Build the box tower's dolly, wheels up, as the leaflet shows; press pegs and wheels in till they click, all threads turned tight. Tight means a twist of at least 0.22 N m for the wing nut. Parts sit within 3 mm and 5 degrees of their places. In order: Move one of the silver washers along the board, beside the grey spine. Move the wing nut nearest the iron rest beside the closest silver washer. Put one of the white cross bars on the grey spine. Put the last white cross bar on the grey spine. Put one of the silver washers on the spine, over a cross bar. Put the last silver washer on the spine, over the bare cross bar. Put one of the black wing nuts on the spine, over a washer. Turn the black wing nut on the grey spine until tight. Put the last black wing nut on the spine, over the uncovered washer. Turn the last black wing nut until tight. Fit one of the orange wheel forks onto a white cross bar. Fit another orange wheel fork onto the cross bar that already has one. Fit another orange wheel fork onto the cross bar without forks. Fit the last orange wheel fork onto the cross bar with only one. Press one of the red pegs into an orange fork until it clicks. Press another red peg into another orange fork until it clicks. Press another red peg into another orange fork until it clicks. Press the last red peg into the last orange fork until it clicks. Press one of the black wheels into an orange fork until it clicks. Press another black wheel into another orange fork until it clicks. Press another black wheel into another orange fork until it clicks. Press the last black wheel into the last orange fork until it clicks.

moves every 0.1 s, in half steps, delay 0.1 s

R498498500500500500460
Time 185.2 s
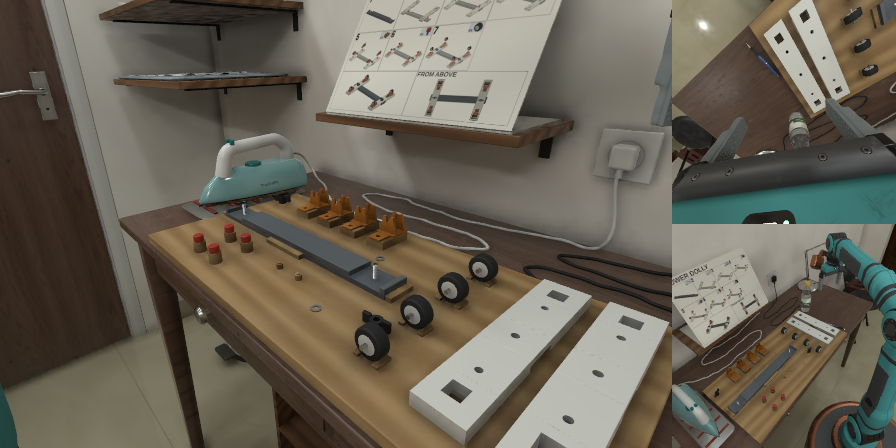C523 R568514314500600500465500594110

R491502506500500500460
R480512512500502500460
R456528528500502500460
R430546543500504500466
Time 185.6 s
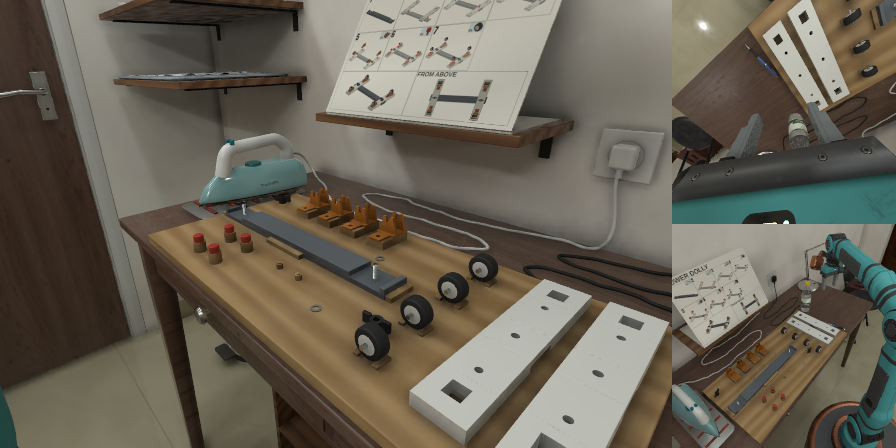C523 R565516316500600500466500594043

R409560558500504498500
R396568565500506500500
R390574568
R390576570500506500500
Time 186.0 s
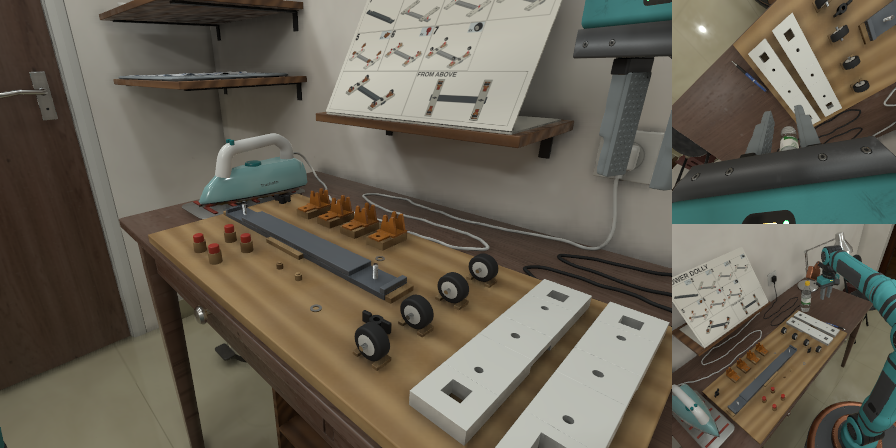C523 R553524324500600500468500595030

R388578570502506500500
R388576570502506500500
R388576570502506500500
R388576570500506500500
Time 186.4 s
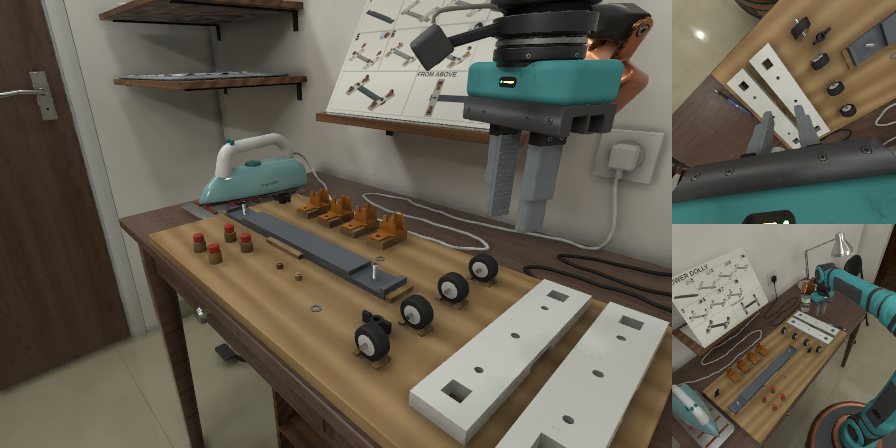C523 R534538336500600500471500596030

R388578570500506500500
R388578570502506500500
R388578568502506500500
R388576568502506500500
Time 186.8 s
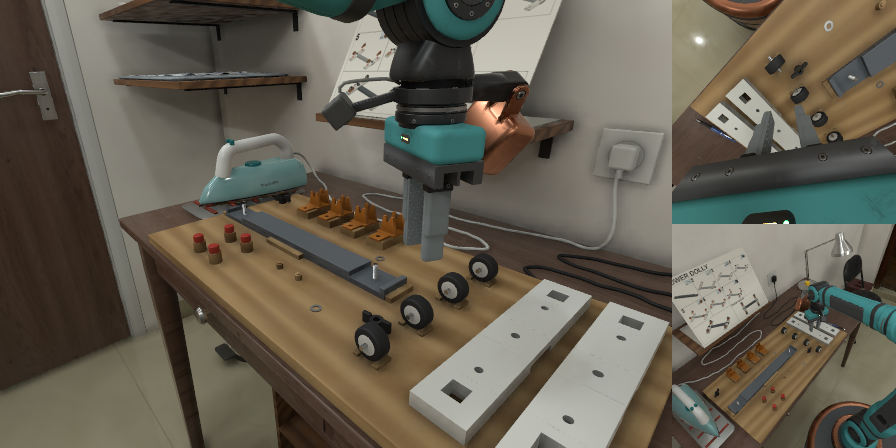C523 R517550347500600500474500597030

R388576568502506500500
R388576570502506500500
R396572565502506502500
R408566557
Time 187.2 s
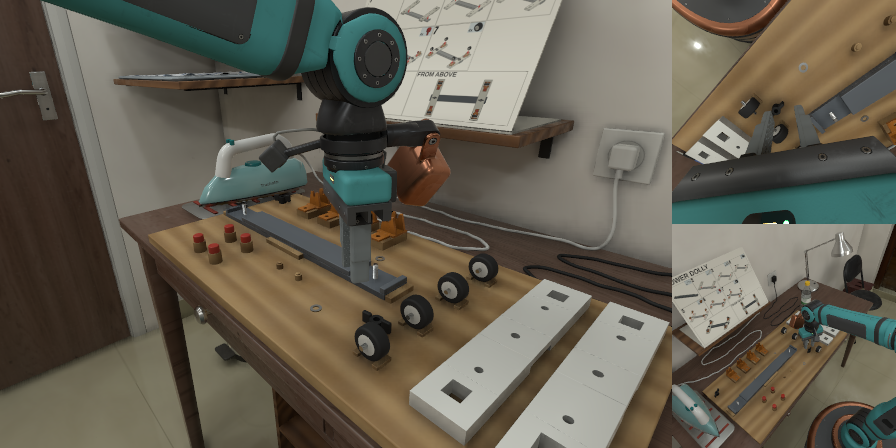C523 R502561357501600500477500597030

R432558542500504502500
R456550526
R478540514
R489528506
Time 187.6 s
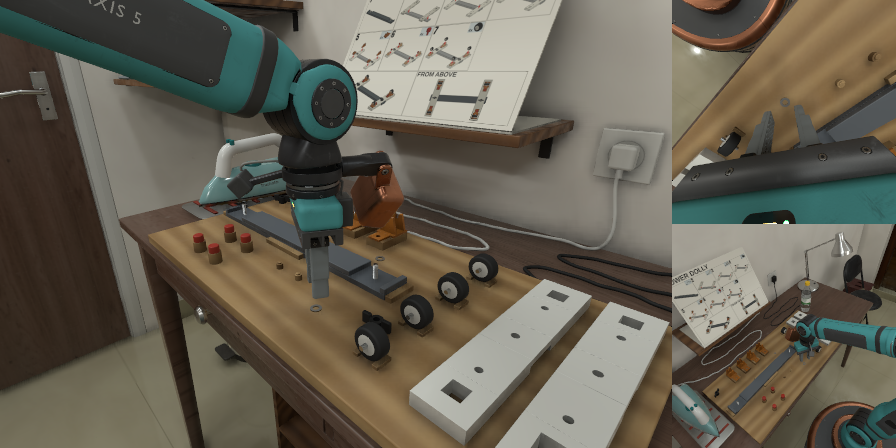C523 R492571363500600500479500598030

R494516503
R498506500
hold
hold
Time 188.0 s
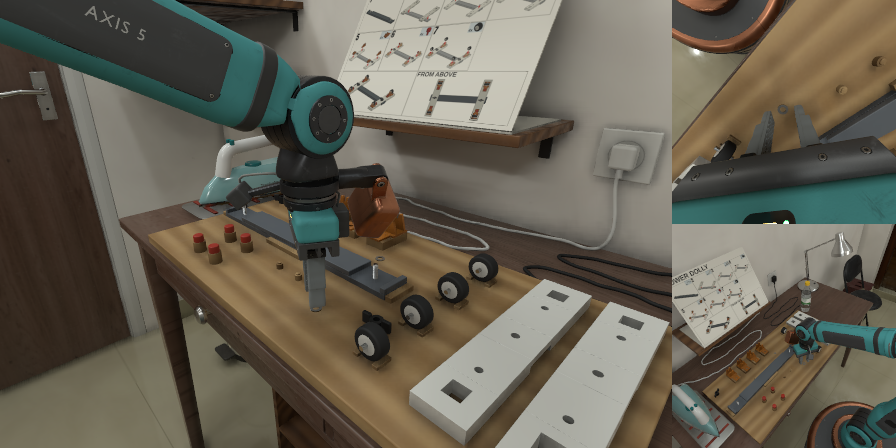C523 R491573364500600500479500598030

hold
hold
hold
R498496498
R496496499
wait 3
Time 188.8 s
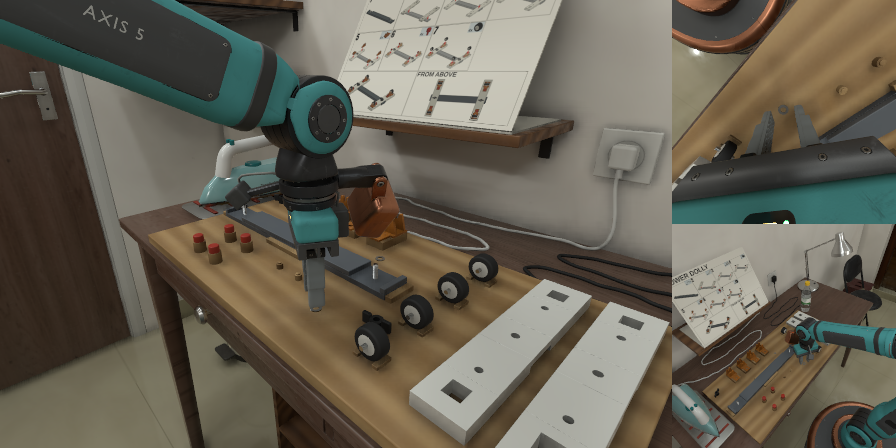C523 R491573364500600500479500598030

R500508498
R500516498
R500522498
R500522498
R498516498502500498500
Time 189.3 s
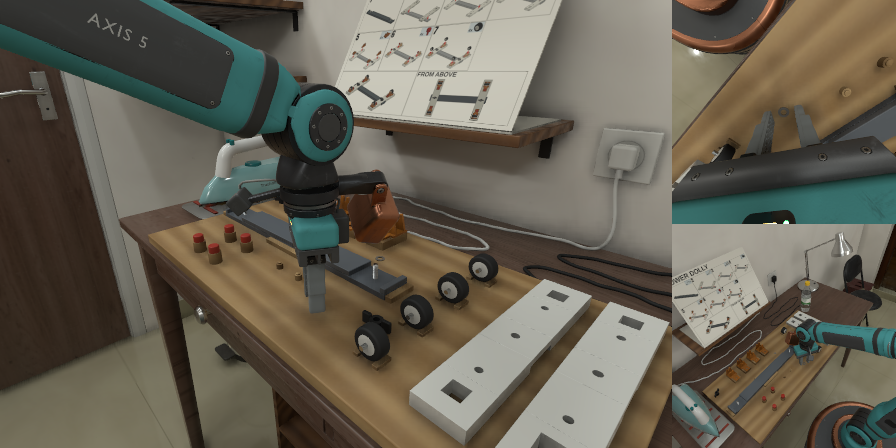C523 R491576364500600500479500598030

R498510498
R498504498
R500502498500500500500
R500500500
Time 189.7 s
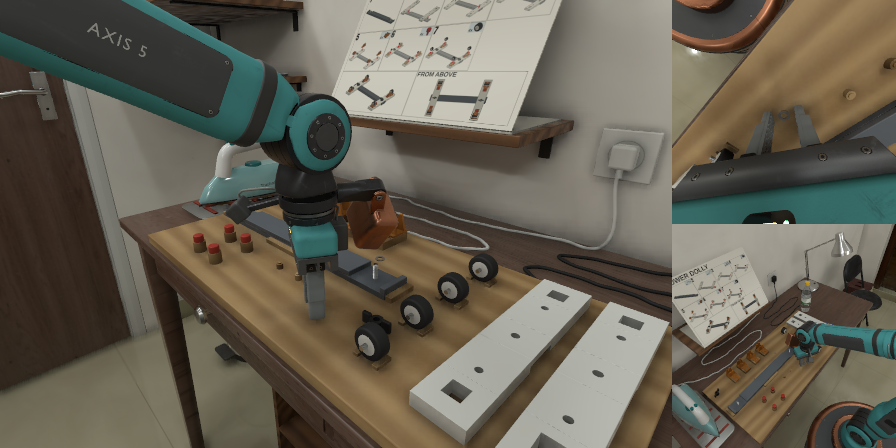C523 R491578363501600500479500598030

R500500500500500500470
hold
hold
hold
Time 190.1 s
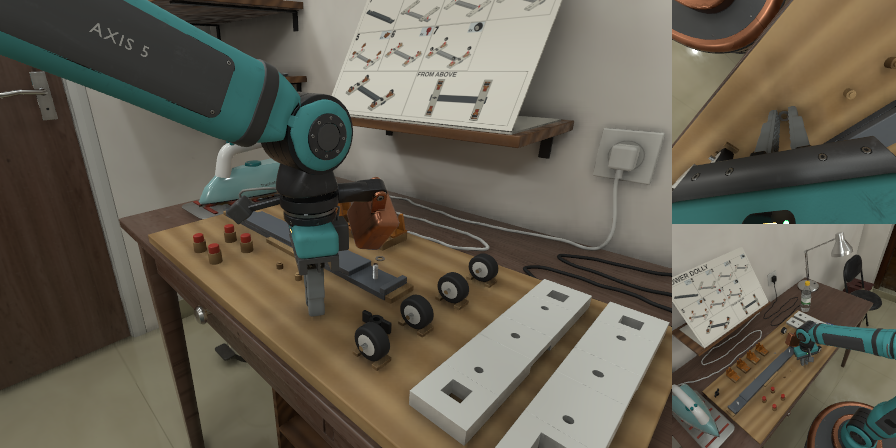C523 R491578363500600500479500598014

R498496500
R498484500
R497468505
R492456522500496500500
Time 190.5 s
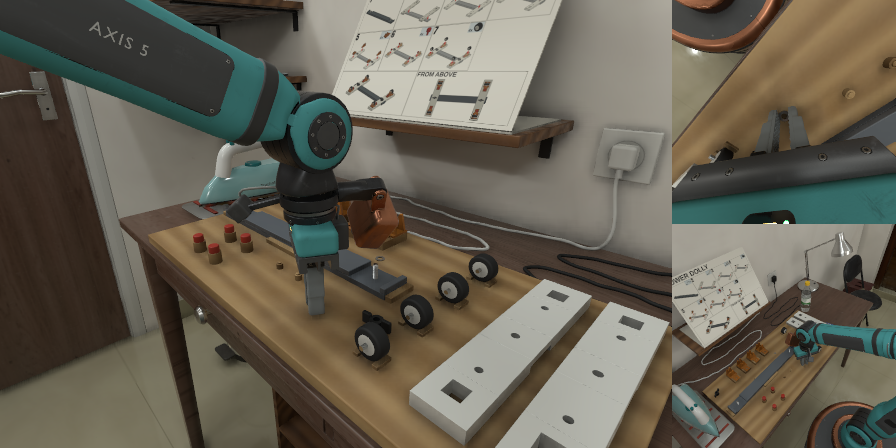C523 R491577364500600500479500598014

R485452543500492500500
R477462575500486500500
R471474600500482500500
R464482622500478500500
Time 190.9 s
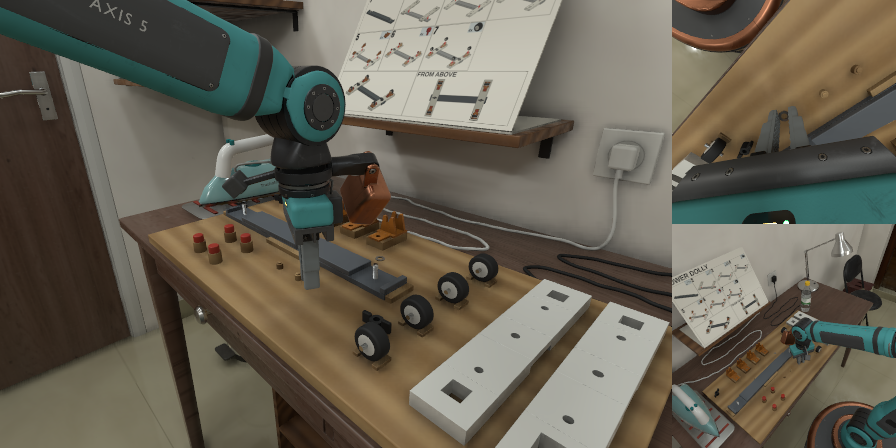C523 R489570373501600500473500596014

R460488633500476500500
R457488637502474502500
R457488639502474502500
R458488641502474502500
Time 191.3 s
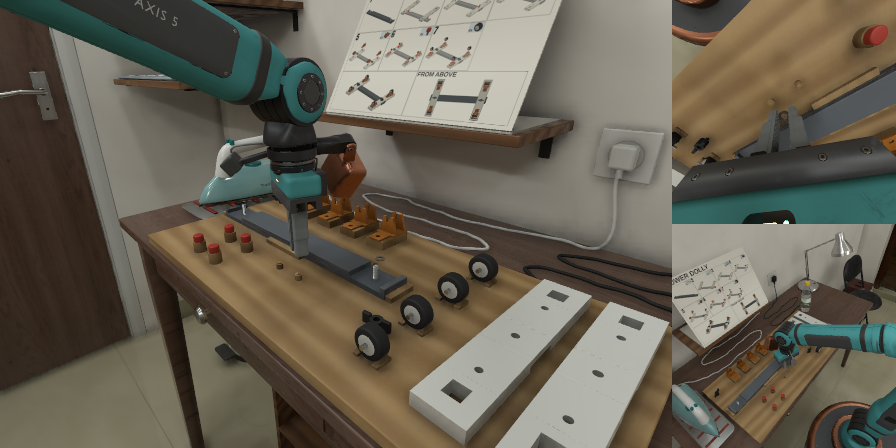C523 R483568394501600500461501592014

R458488643502474502500
R458490641500474500500
R458490641500474500500
R458490641500476500500
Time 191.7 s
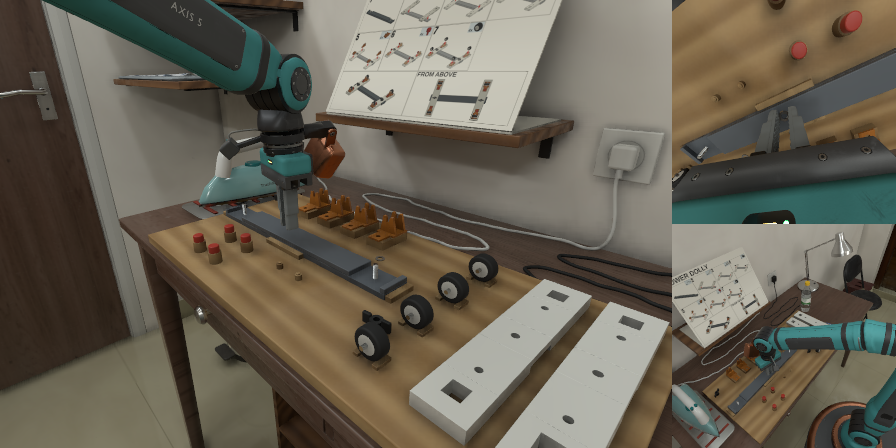C523 R477567413501600500450501586014

R457490639502476502500
R460494635502476502500
R462502622502478502500
R470526599502482500500
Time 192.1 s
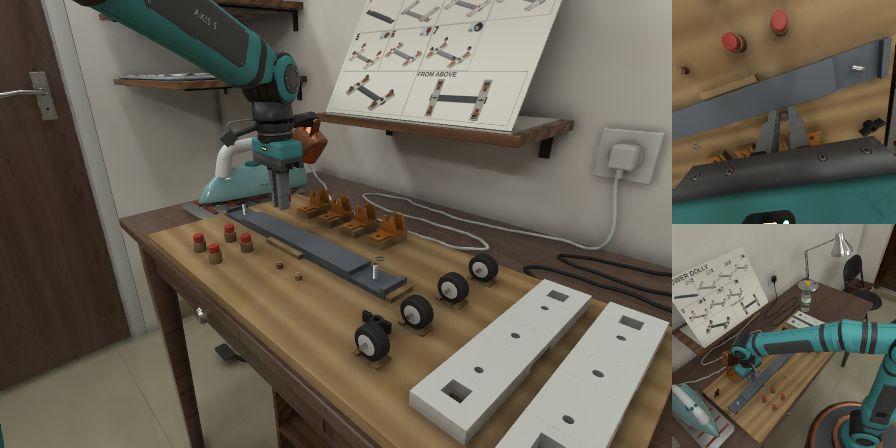C523 R471566434501600500439501579014

R478550571502486500500
R487560541
R493556519
R497538507
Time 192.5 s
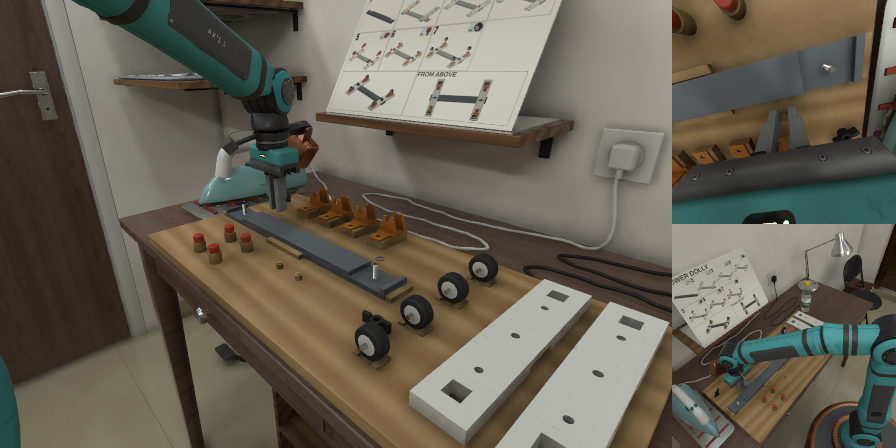C523 R468573446501600500433500574014

R498524500
hold
R500504498
hold
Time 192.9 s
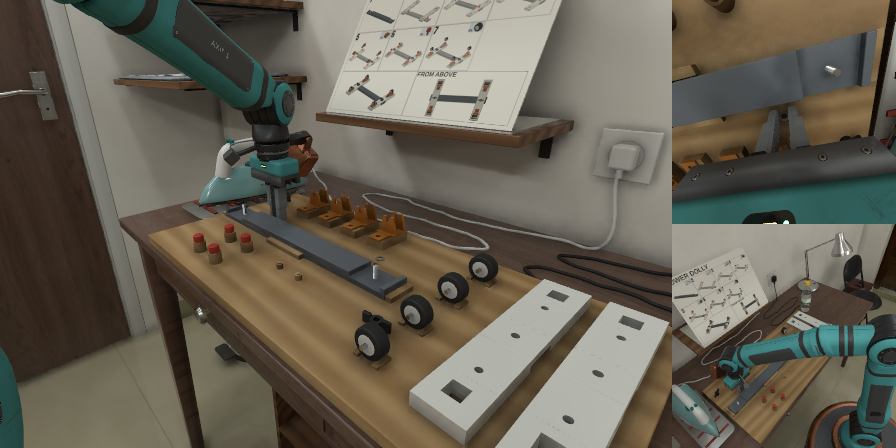C523 R468577446501600501433500574014

hold
hold
R500498498500500500512
hold
hold
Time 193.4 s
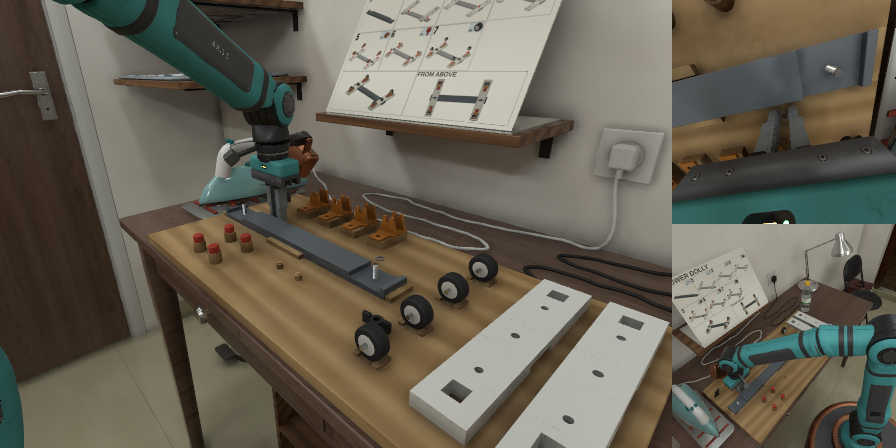C523 R468577446501600501433500574024

hold
R498488498
R498472498500498500500
R495456497500486500522
R489446496500468500500
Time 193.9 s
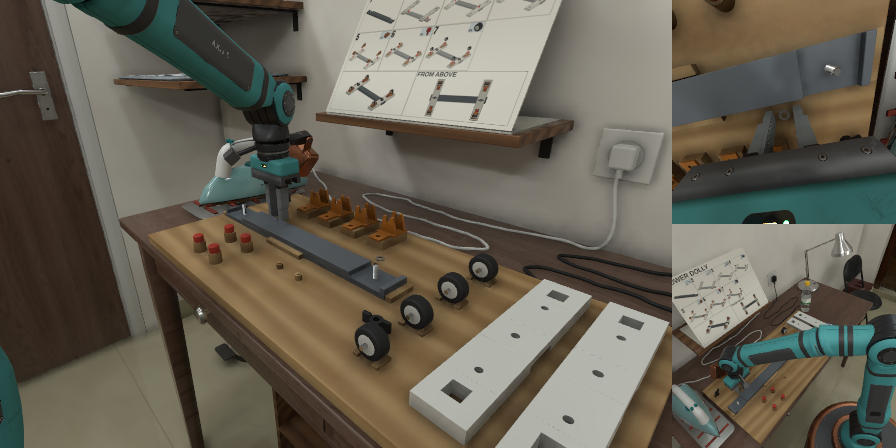C523 R468576446501600500433500574026

R481446493500440500500
R472452491500412500500
R466460490500390500500
R462464492500376500500
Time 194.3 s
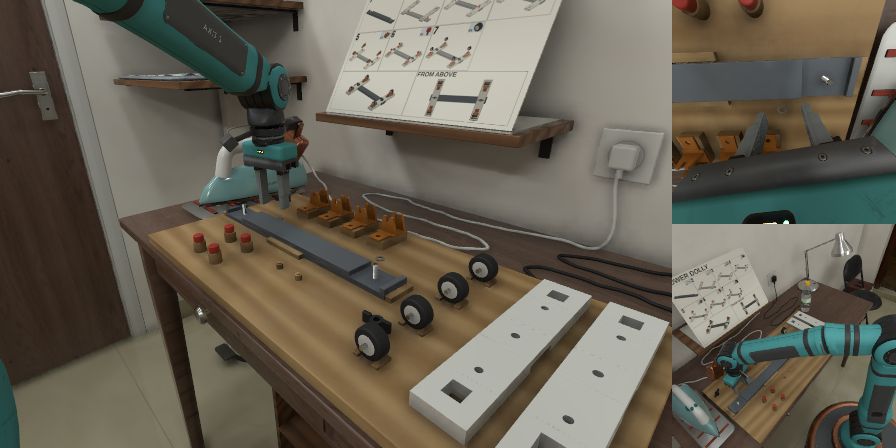C523 R465568446501600500412500548048

R465470500498370500500
R473474511498366500500
R482480527500366500500
R495488543500368500500
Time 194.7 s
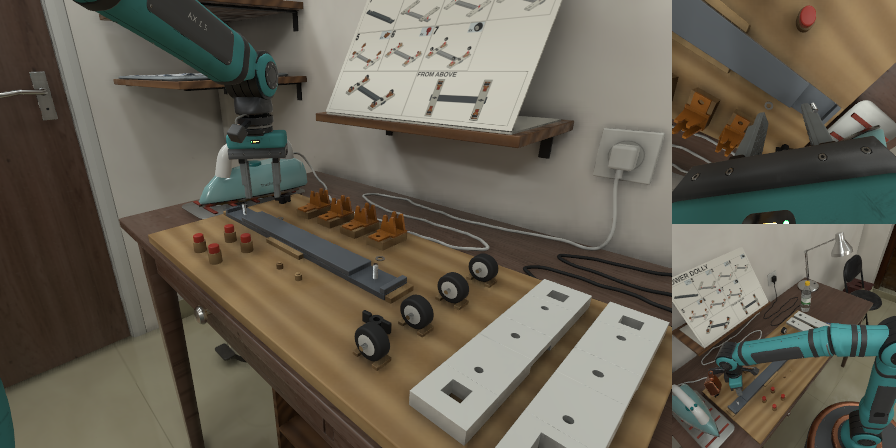C523 R460564446501600500401501490048

R506494560500374500500
R517500572500380500500
R522506581500384500500
R525508585500386500500
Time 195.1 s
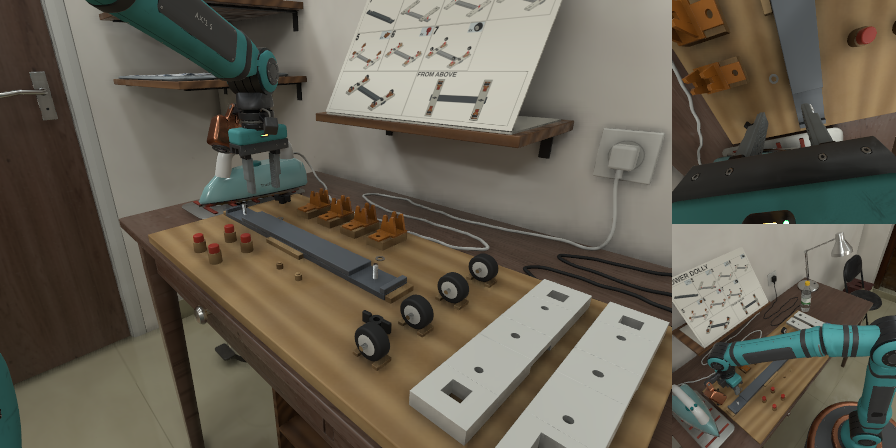C523 R461563456500600501436501424048

R524508581500394500500
R521508572500408498500
R515514554500430498500
R510522535500454498500
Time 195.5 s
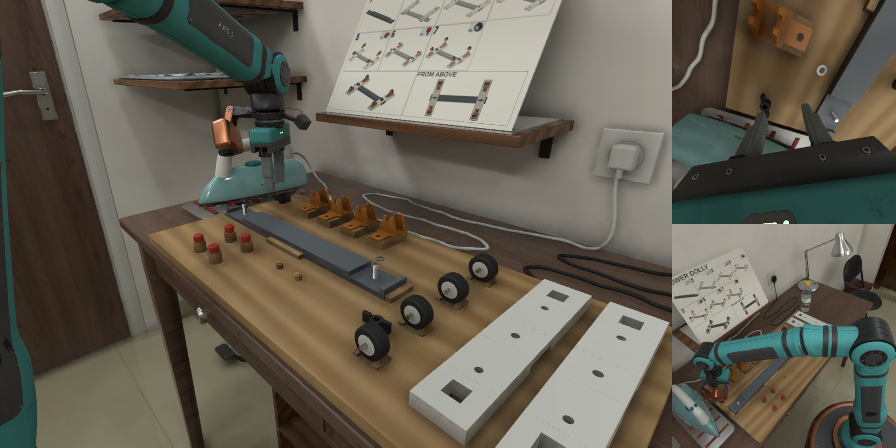C523 R465565467500600500480500402048

R505526519
R503522506500488500500
R500514500
R500506498
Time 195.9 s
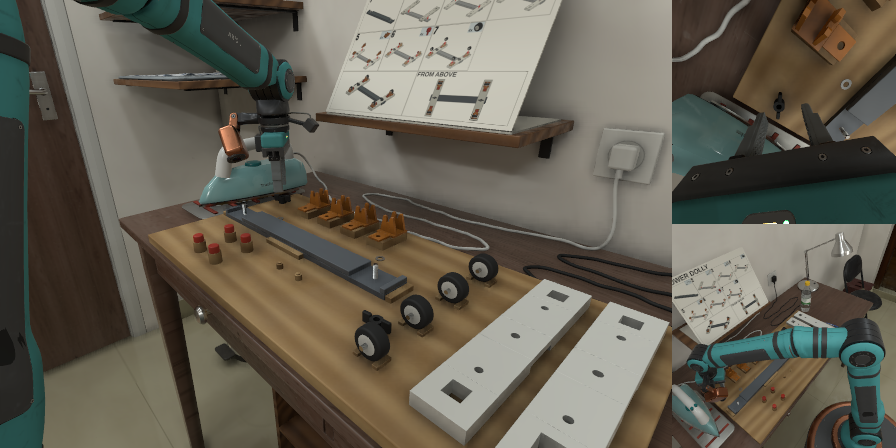C523 R466568472501600500500500400048

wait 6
R499496496
hold
hold
R502510498500502500500
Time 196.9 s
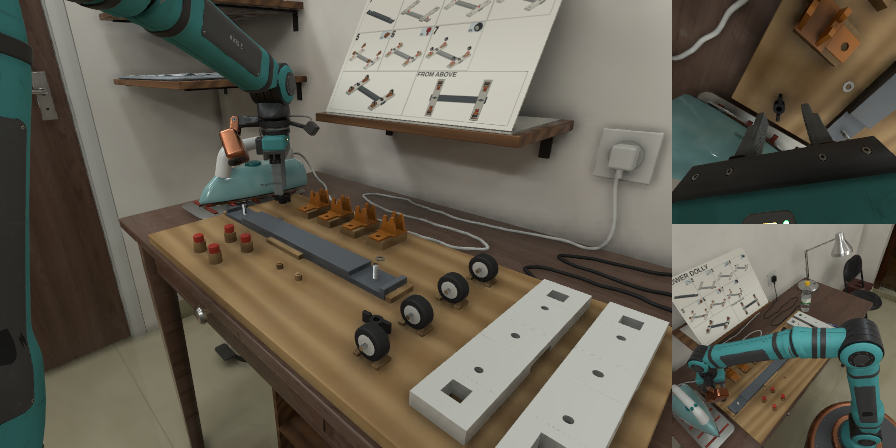C523 R466570472501600500501500400048

R502522498
R502534498
R502534498
R499528496
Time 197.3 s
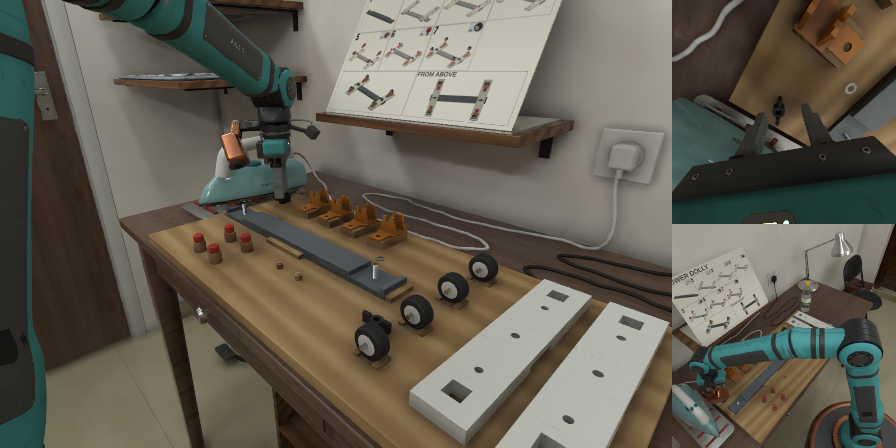C523 R466573472500600500500500400048

R499518496
hold
R500502498500500500460
R500500498500500500460
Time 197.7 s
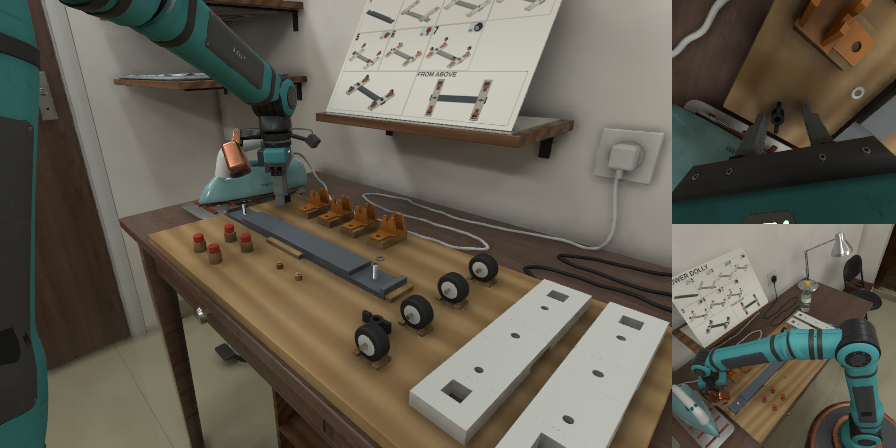C523 R466577471500600500500500400048

R500498498500500500460
hold
R500494498
R499482496
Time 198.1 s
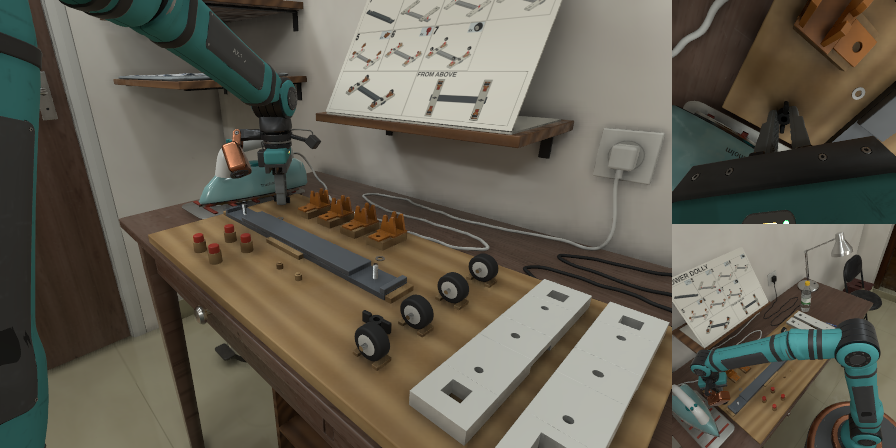C523 R467577471500600500500500400016

R501466492502496500500
R505458473502488500500
R513458449500476500500
R524464419500462500500
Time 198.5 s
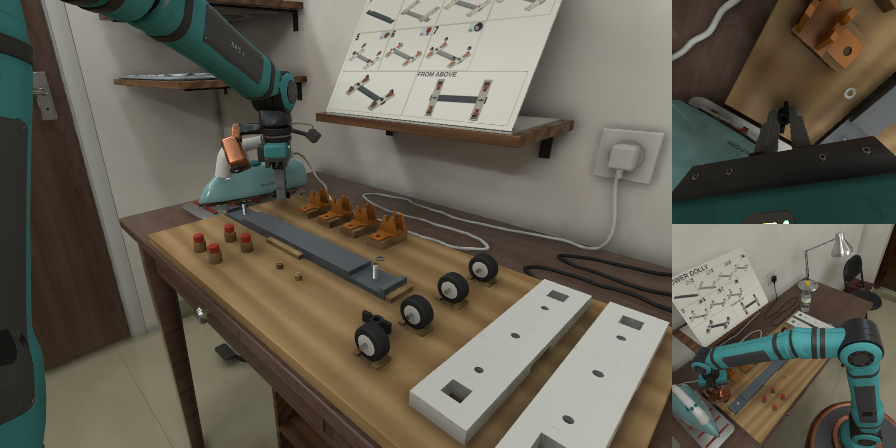C523 R467573470500600500504500400016

R532470395500450500500
R536474382500444500500
R538482378500444500500
R532504391498450498500
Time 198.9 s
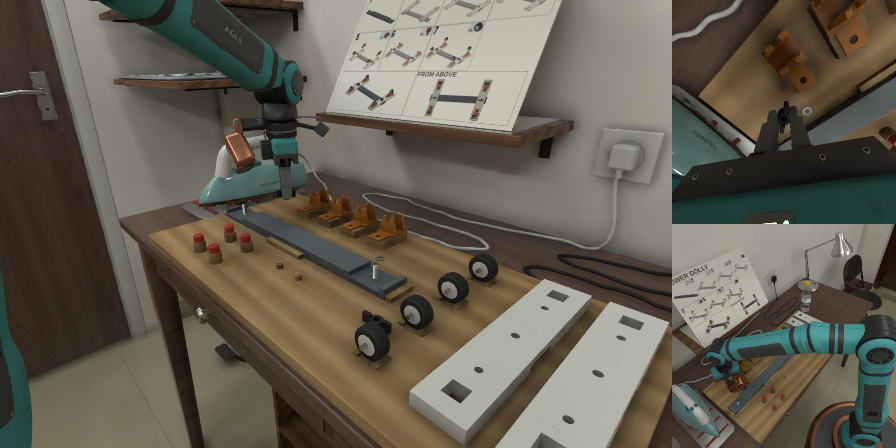C523 R472568454500600501529501404016

R527526410498458498500
R518542440498472498500
R510546466
R503536483500492500500
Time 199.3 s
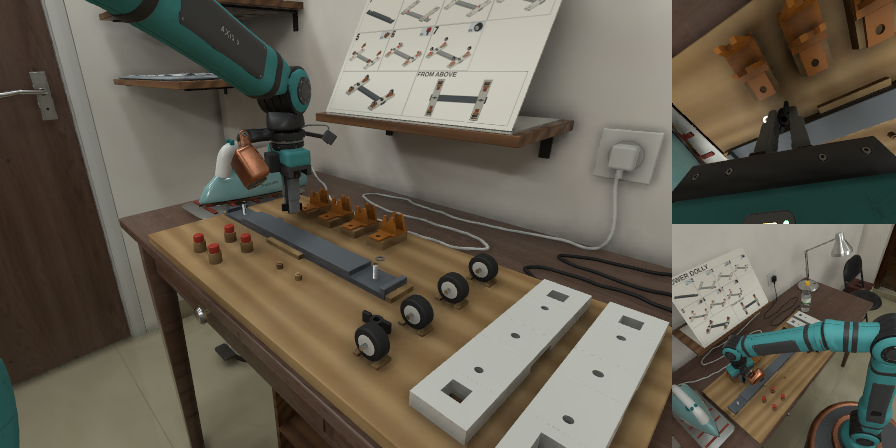C523 R476572441500600500549500413016

R501524492
hold
hold
R500500498
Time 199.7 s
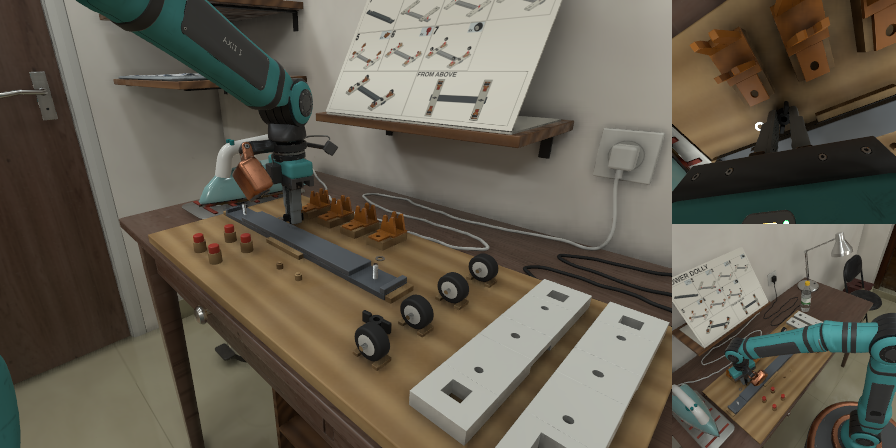C523 R476576440500600500551500414016

hold
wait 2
R498498498500500500512
hold
hold
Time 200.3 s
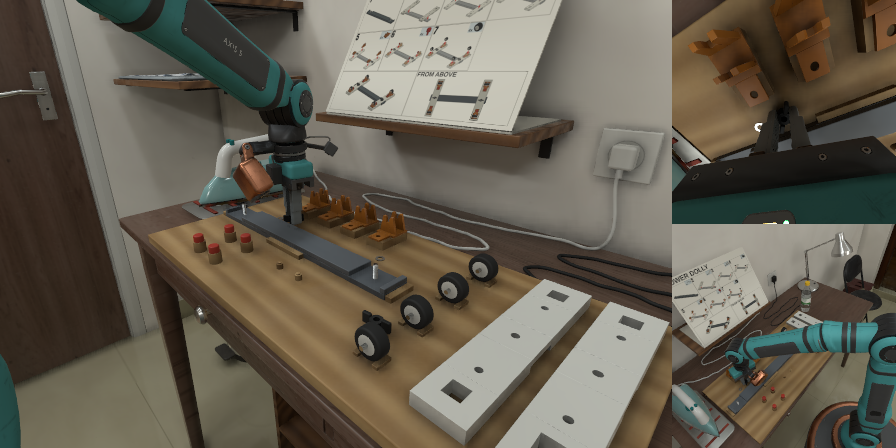C523 R477577440500600500551500414020

R500496498
R500494498
R499480496
R503464493500504500540
R513450481500514500540
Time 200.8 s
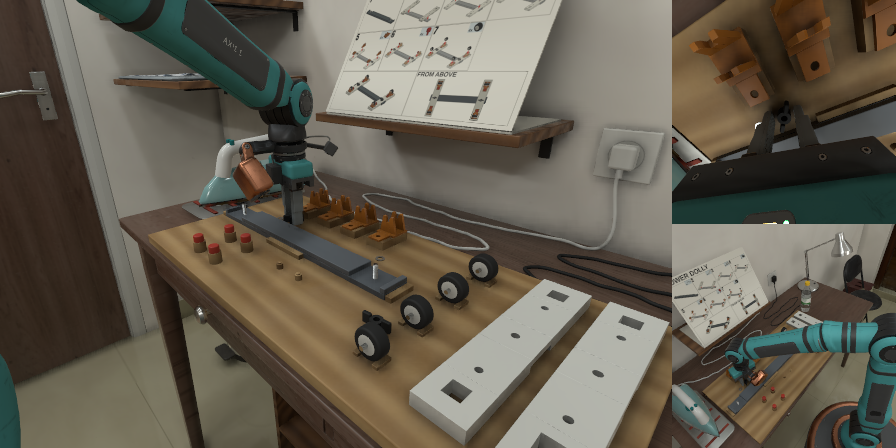C523 R476576440500600500551500414028

R529446467500526500540
R547456443500542500521
R562472426500556500500
R574482412500568500500
